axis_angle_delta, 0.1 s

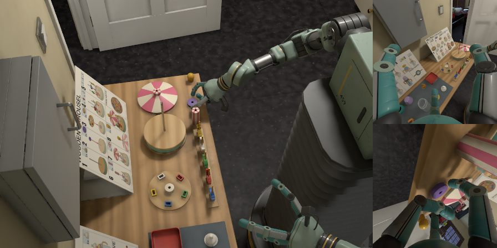R 452 -440 12, 64 -12 -76, 74 -15 65, 55, tips 0 28 103, 34 20 147, -34 20 147. L 424 250 451, 67 -70 -25, -61 -71 34, 142, tips 0 82 147, 71 -41 147, -71 -41 147. Base. Camera 649 609 1406, -8 -56 -82, -99 17 -2

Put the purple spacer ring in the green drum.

right position: 0.4 0.0 -0.5; gripper: 5.6; thumb: 0.0 0.1 0.0; index: 0.0 0.0 -0.1; middle: 0.0 0.0 0.0
left position: 0.0 0.0 0.0
base: 0.0 0.0 0.0
